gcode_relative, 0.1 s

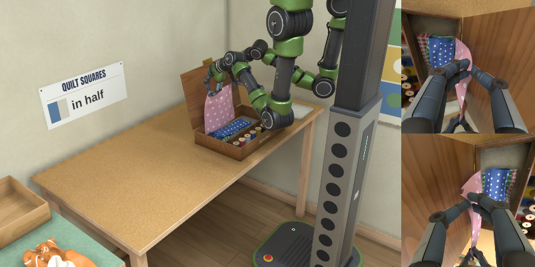R 536 -95 248, 33 0 -94, -94 1 -33, 0, tips 0 -1 143, 12 7 146, -12 10 144. L 539 91 248, 33 0 -94, 94 -1 33, 0, tips 0 6 146, 12 -5 147, -12 -4 147. Base. Camera -557 1440 965, 58 -66 -48, -77 -64 -4

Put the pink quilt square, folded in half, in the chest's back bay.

T1 G91 G1 X-5.8 Y-0.3 Z-5.0 A0.2 B0.2 C0.0 S0.0
T2 G91 G1 X-5.8 Y0.1 Z-5.0 A0.0 B0.4 C0.0 S0.5
